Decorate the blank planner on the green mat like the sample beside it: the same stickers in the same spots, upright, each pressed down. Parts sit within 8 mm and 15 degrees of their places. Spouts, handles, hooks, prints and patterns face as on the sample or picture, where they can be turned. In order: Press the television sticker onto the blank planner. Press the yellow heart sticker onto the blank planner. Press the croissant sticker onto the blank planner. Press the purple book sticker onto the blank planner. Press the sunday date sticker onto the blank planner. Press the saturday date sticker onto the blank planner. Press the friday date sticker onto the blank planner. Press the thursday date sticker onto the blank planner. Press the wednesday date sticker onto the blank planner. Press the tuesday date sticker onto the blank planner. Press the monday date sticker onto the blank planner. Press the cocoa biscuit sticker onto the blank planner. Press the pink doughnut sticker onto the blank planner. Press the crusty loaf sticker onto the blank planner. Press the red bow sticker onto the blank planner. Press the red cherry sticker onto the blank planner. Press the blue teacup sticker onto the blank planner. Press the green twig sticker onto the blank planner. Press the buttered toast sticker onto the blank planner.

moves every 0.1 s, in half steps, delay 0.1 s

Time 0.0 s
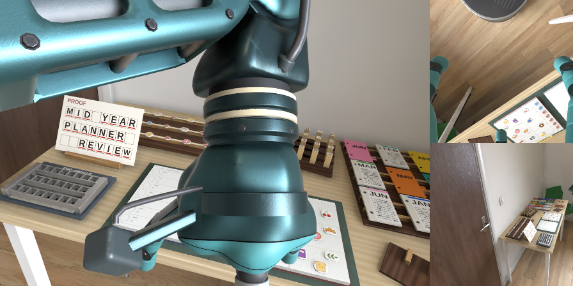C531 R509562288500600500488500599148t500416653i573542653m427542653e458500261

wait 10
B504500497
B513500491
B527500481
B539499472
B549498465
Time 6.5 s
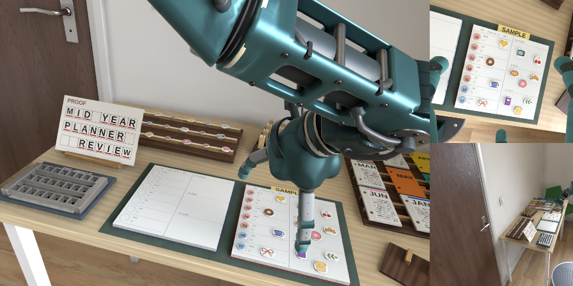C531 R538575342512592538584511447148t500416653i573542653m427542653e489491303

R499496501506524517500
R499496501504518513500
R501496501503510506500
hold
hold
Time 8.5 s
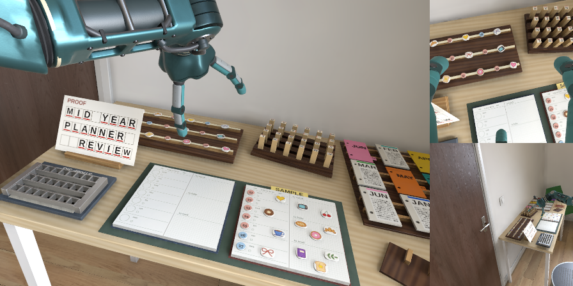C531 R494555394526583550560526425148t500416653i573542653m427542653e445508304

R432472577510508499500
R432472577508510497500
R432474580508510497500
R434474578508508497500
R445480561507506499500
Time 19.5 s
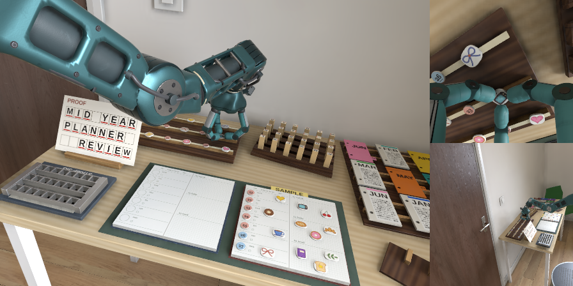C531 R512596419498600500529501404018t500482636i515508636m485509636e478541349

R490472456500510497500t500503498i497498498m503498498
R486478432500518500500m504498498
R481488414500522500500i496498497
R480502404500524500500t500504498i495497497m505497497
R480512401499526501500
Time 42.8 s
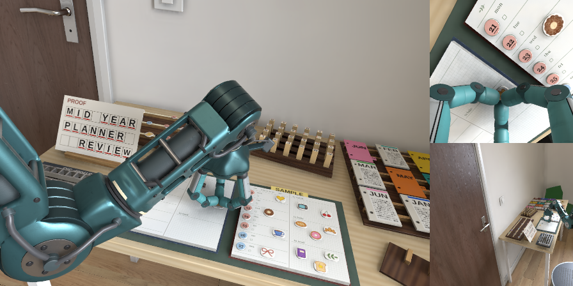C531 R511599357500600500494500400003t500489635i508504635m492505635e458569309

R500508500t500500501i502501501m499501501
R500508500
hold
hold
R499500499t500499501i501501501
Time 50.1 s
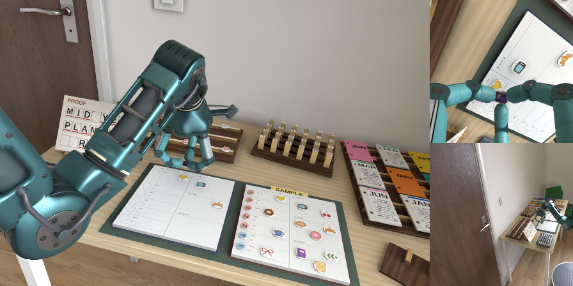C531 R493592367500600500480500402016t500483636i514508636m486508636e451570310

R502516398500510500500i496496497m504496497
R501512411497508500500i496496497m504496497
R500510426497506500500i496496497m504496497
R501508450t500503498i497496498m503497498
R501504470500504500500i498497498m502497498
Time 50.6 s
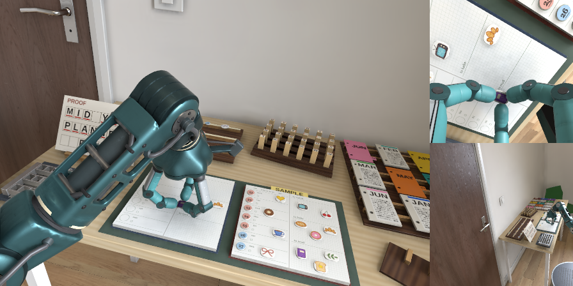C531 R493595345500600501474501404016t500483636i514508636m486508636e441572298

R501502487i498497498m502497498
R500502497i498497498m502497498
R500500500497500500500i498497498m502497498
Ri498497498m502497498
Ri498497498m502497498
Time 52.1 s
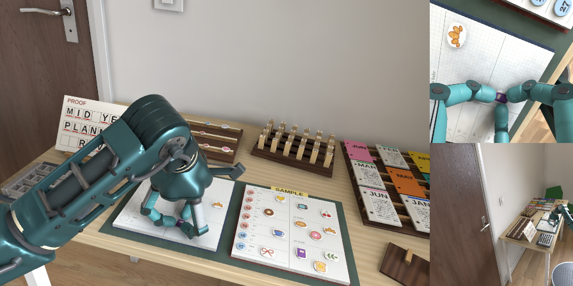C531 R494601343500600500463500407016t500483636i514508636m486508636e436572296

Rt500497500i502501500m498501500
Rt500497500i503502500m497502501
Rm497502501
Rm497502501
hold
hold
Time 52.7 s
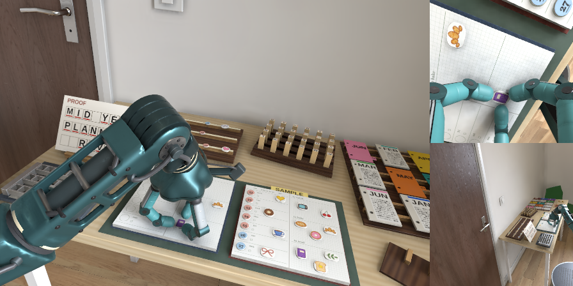C531 R494601343500600500463500407023t500480636i517510636m483510636e436572296

R500494500t500503501i498499501m501499501
R500488500t500505500i496498500m504498500
R500490500t500505500
R500494500t500504500i495497500m505497500
Rt500504500m504498500
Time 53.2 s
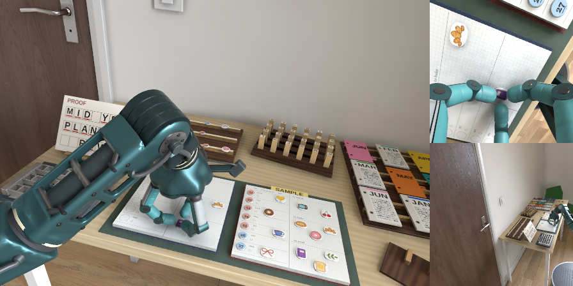C531 R494599343500600500463500407014t500485636i514508636m487508636e437572296

Rt500504500i496498500m504498500
Rt500501499i497498498m503498498
Rt500505496i492495494m508495494
R500504500t500501500i498499499m502499499
R500508500t500503499i496498498m504498498
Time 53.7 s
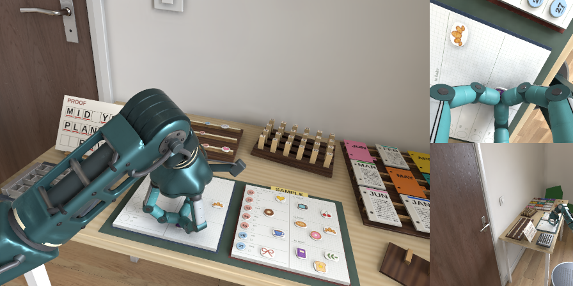C531 R494599343500600500463500407002t500490634i508505634m493504634e437572296

R500510500t500499502i501501502m498501502
R500508500
hold
Rt500499501
Ri502501501m498501501
Rt500499502i502501502m498501502
Rt500498502
R499500501m498501502
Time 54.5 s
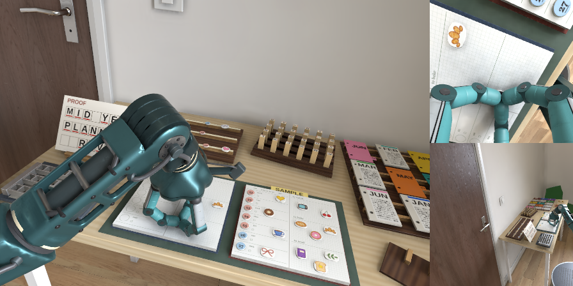C531 R494600343501600500463500407004t500490636i509505636m491505636e436572296

R499496501
R500490500i502501501m498501501
R501484504t500497500i503502500m498501500
R500476523500494500500t500493499i506504499m494503499
R500472548500488500500
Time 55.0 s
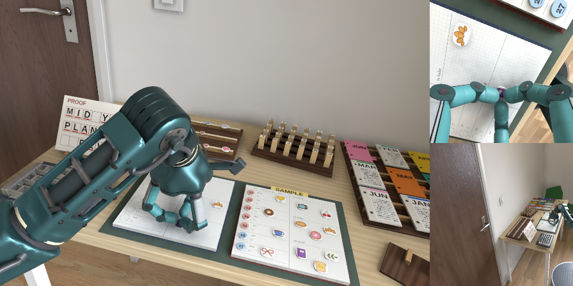C531 R494596347501600500466500406015t500484637i514508636m487508637e439572297

R499474575500482500500
R498478593500478500500
R496482603501474501500
R493484606501474501500
R491490609500474500500
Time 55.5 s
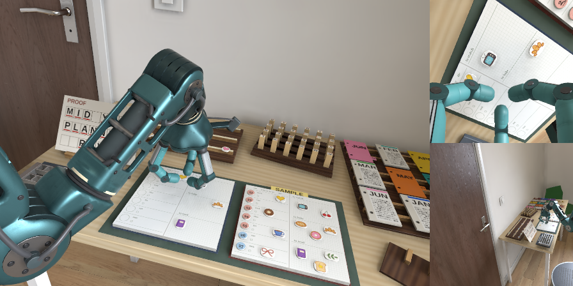C531 R493591373500600500487500401021t500481636i516509636m484509636e453569312

R489496608500474500500
R488498606501472501500
R485500606503472500500
R482500606503474500500
R475500605503474500500
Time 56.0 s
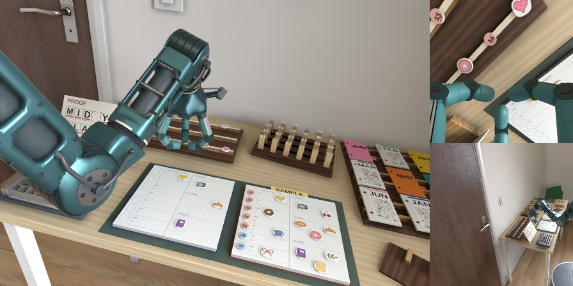C531 R489590400500600499511499401021t500481636i516509636m484509636e460561332

R462500598503474500500
R447500591503474500500
R432500580503472500500
R423502567500474500500
R424506554500478500500
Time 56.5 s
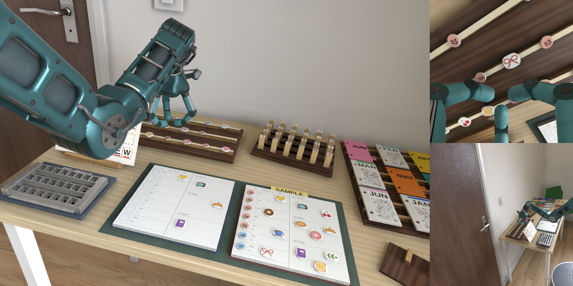C531 R473591424500600499535499406021t500481636i516509636m484509636e457552348

R435508543503480500500
R455508528503486500500
R473504516501492501500
R489502506
hold
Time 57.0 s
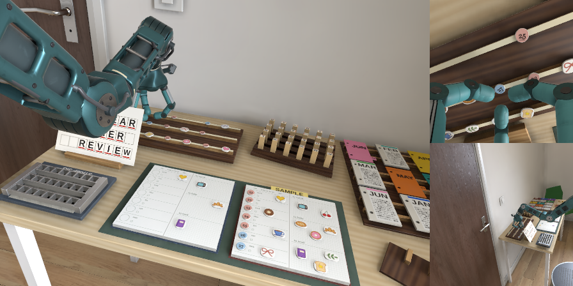C531 R462592431500600500546500411021t500481636i516509636m484509636e453549353

hold
R501516499500500503500
R501530499500500506500
R500526500
R500514500
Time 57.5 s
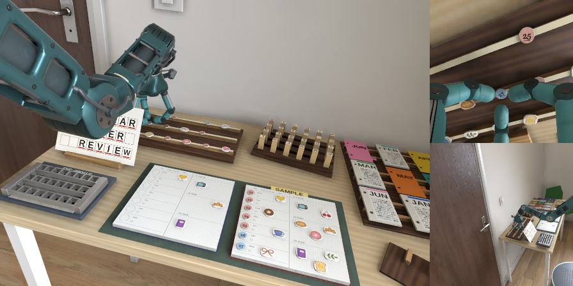C531 R462597431497600500546501411021t500481636i516509636m484509636e454550352

hold
hold
Rt500503500i498499501m502499500
Rt500505500i496498501m504498500
Rt500505500
Rt500504500i496498500m504498500
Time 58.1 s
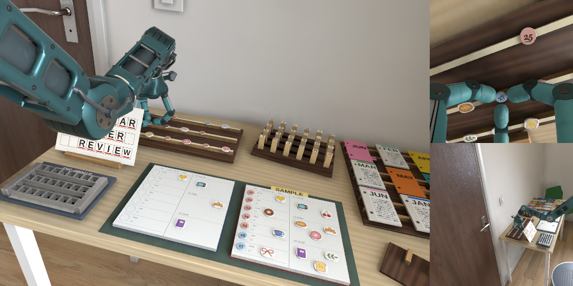C531 R462597431498600500546501411014t500485636i514508636m486508636e454550352

Rt500500499i499500499m501499499
Rt500502498i497498498m504498497
Rt500504497i494497496m506496495
Rm506497497
hold
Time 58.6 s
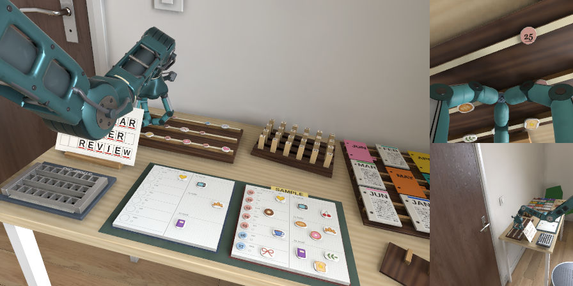C531 R462597431498600500546501411010t500486636i512507635m488507636e454550352

hold
R500494500500500497500m506497496
R503484500500502494500
R518476490
R539472477501504499500
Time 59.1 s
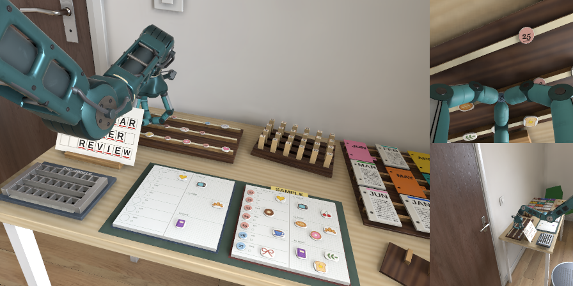C531 R463595430500600500545500411010t500486636i512507635m489507636e454550352

R563476459500508500500
R579484446499510501500
R577492433499510501500
R566498422500512500500
R543500408499512499500
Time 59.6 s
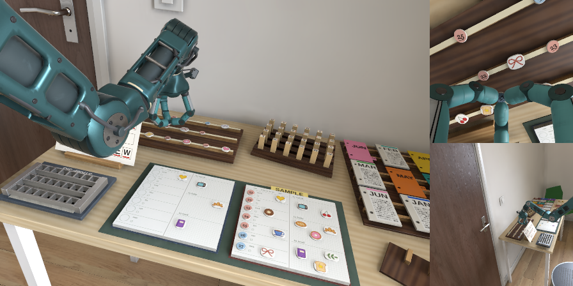C531 R481590416500600501538501407010t500486636i512507635m489507636e461556342

R519500398499512499500
R495500394500512500500
R480500395499510501500
R473502397497510500500
R470504397497512500500
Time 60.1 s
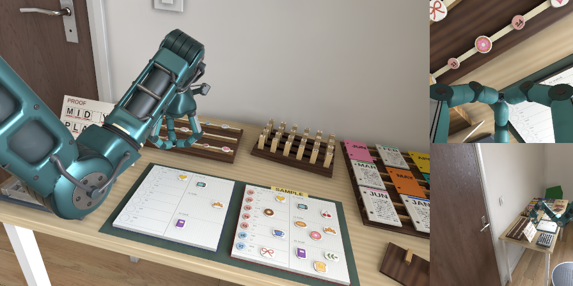C531 R482590385500600501526501404010t500486636i512507635m489507636e454567321

R467510397497512500500
R466516396497512500500
R466518396499512501500
R467516400500510500500
R471514412499510499500
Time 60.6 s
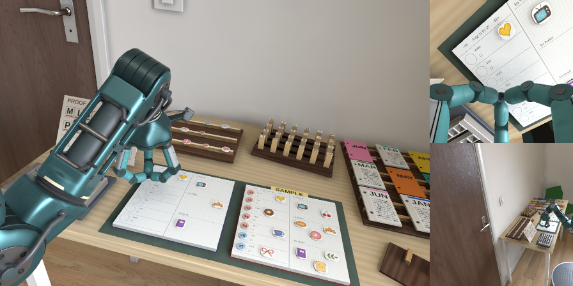C531 R473594360500600501516501401010t500486636i512507635m489507636e438572297

R476512428497508500500
R483508452499506501500
R489504472
R496502487
hold
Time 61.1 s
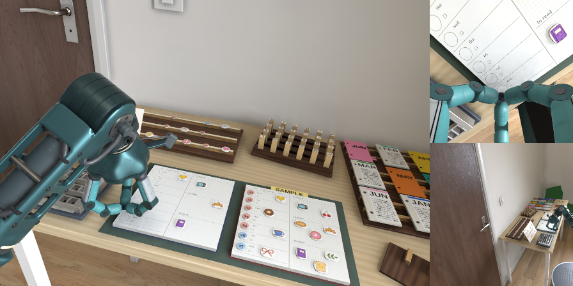C531 R468596345500600501511501401010t500486636i512507635m489507636e428571287

hold
R501504499499508499500
R501506499499518499500
R499506499500520500500
R499508499500520500500
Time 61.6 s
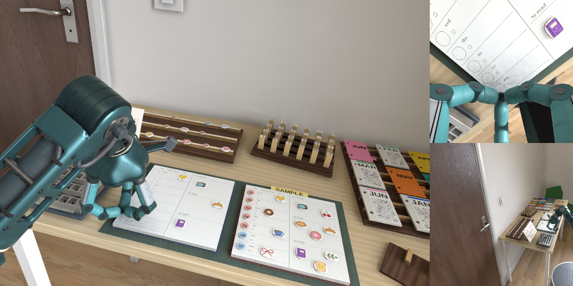C531 R468597344500600500502500400010t500486636i512507635m489507636e427571286

R499514499500522500500
R499518499500522500500
R499516499
R499512499500504500500t500503498i496497498m504497497
Rt500501499i499499499m502499499
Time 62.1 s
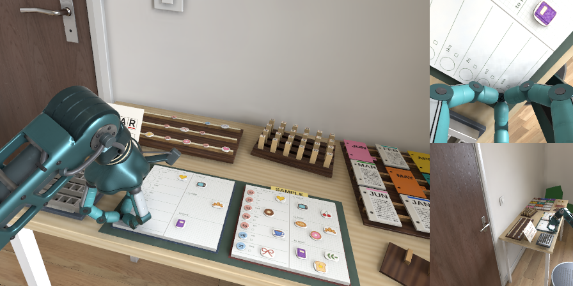C531 R468600344500600500487500401010t500486636i512507636m489507636e425570282

Rt500499500i501500500m499500500
Rt500498500i501501500m499501500
Rt500497500i502501500m498501500
Rm497502500
hold
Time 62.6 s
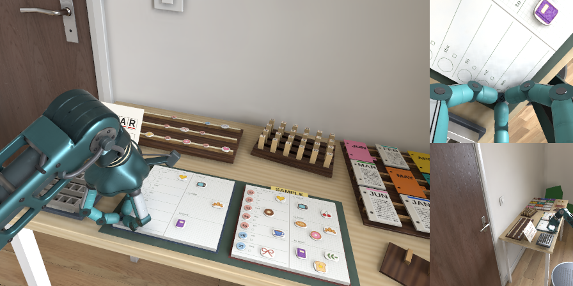C531 R468601344500600500486500401013t500484636i513507636m488507636e425570282

hold
hold
hold
R501492501
R500484500t500502501i498499501m502499501
R500486500t500505501i497498501m504498501
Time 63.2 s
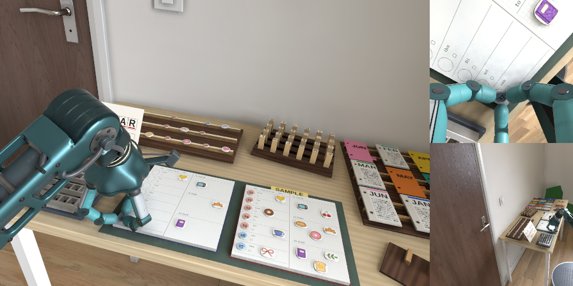C531 R468599344500600500486500401015t500484636i513508636m486508636e425570283

Ri496498500
Rt500505500i496498500m504497500
Rt500502499i497498498m503498498
Rt500501500i499499500m502499500
hold
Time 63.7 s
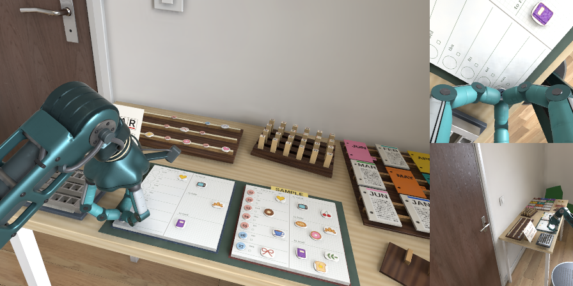C531 R468598344500600500486500401004t500490636i509505636m491505637e425570283

hold
R500504500
R500508500
R500510500
R500508500
R500506500
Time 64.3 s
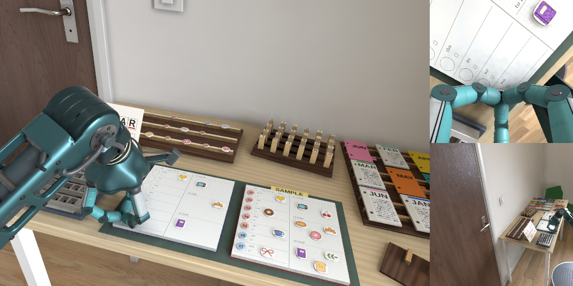C531 R468600344500600500486500401004t500490636i509505636m491505637e425570282

R500504500
R500504500
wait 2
Rt500496500i503502500m497502500
Ri504502500m496502500
Rt500495501
Ri503502501m496502501
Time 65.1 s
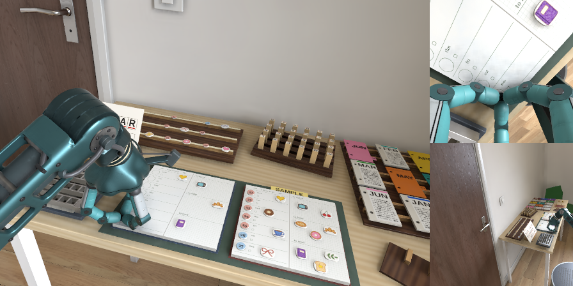C531 R468600344500600500486500401010t500486636i511507636m489506636e425570282

hold
R500500500t500500501i502501502
Rt500502500
Rm501499500
Ri499500500
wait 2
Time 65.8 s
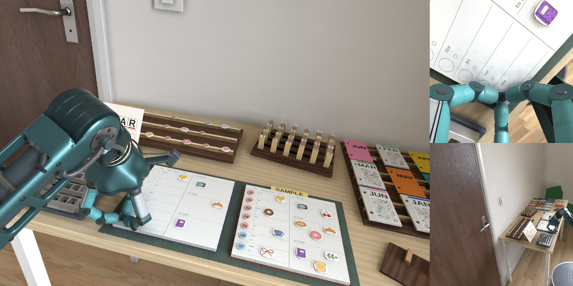C531 R468601344500600500486500401011t500487637i512507637m488507636e425570282

hold
R500496500
R500492500
R500490500t500495500i504502500m496502500
R500488500
R500486500
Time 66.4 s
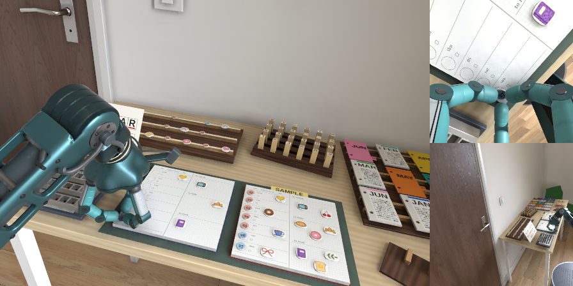C531 R468598344500600500486500401017t500483637i515508637m486508636e425570283

R500484500
R500486500
hold
hold
hold
R500506500t500506500i495497500m504498500
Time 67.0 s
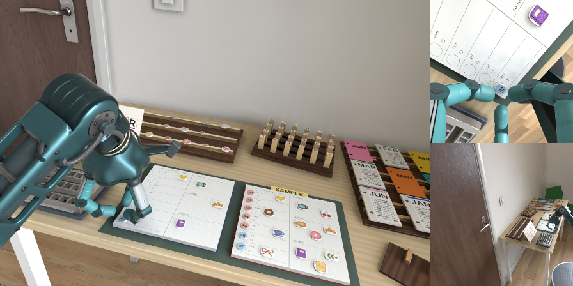C531 R468596344500600500486500401020t500482637i516509637m484509636e426570284

R500514500
R500514500t500505500m504498500
R500510500t500504500i496498500m504498500
R500506500t500501499i498499499m501499499
R500504500t500505496i492496494m507496495
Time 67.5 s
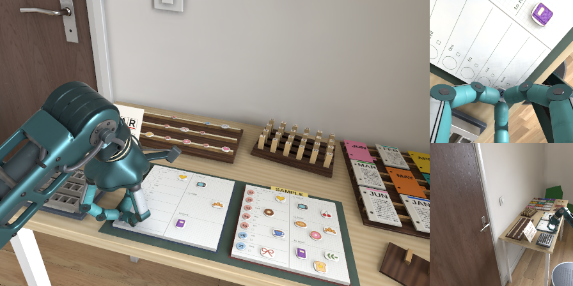C531 R468599344500600500486500401007t500489636i510506637m489506636e425570283

R500504500t500501500i499499499m501499500
R500508500t500504498i495497497m505497497
R500510500t500499502i502501502m499500502
R500508500t500501499i498499499m502499499
R500504500t500499502i501501502m500500502
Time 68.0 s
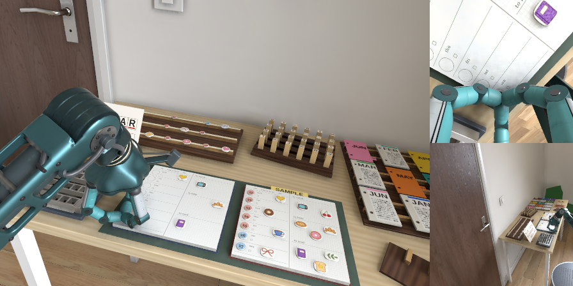C531 R468600344500600500486500401001t500491635i508504635m492505635e425570282

hold
Rt500498502m499500502
Ri501501501
hold
R500500500
R500496500t500498502i502501502
R500490500i501501501m499501501
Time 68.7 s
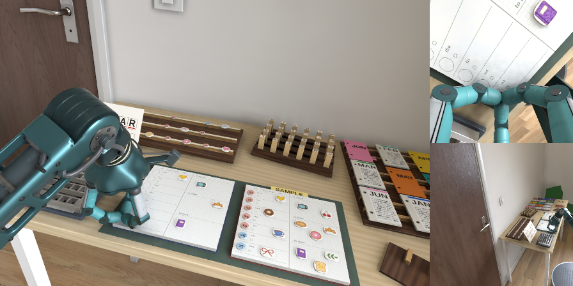C531 R468600344500600500486500401003t500490637i509505637m492505637e425570282

R501484504t500497500i502501500m497502500
R509476523500498500500t500492499i507504499m493504500
R516472544500496500500t500493499
R527474569500494500500i505503500m495503500
R534478588500494500500
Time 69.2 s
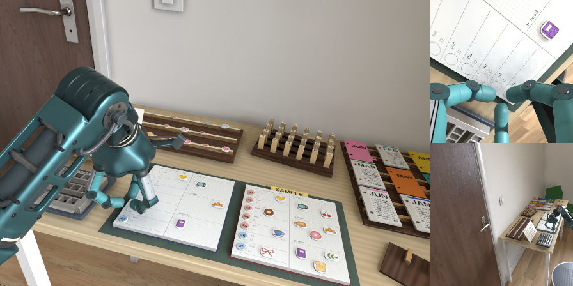C531 R472593356500600500490500401019t500482637i516509636m485509637e434572292

R537480599500494500500
R537484602500492500500
R537490602500492500500
R537496599503492500500
R537498599503492500500
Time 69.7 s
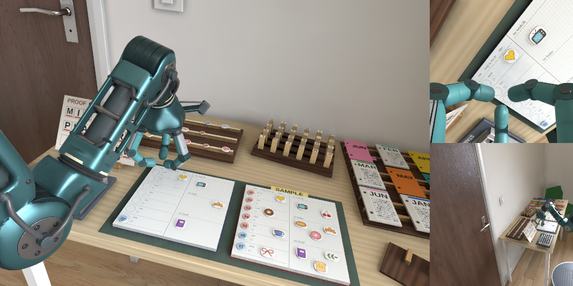C531 R482590381500600499496499400020t500481637i516509636m484509637e451569317

R537500602501492499500
R537500602501492499500
R539500600503492500500
R539500600503492500500
R539500600501492499500
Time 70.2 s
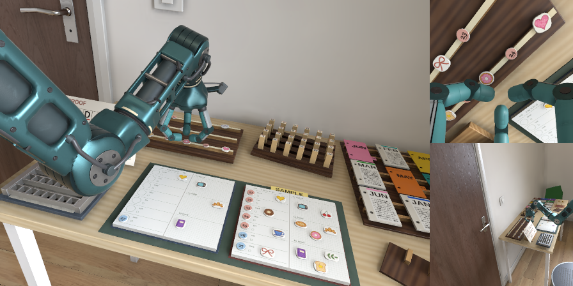C531 R492590408500600499504499400020t500481637i516509636m484509637e462557338

R539502600501492499500
R539504600503492500500
R533506589504492499500
R529510573504494499500
R520510551503496500500
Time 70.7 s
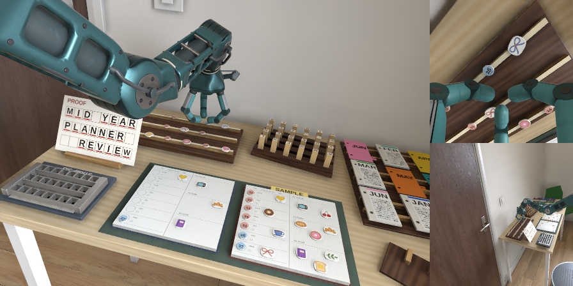C531 R502592435500600499512499401020t500481637i516509636m484509637e472536358

R511504528
R506502511
R503502503501500499500
hold
hold
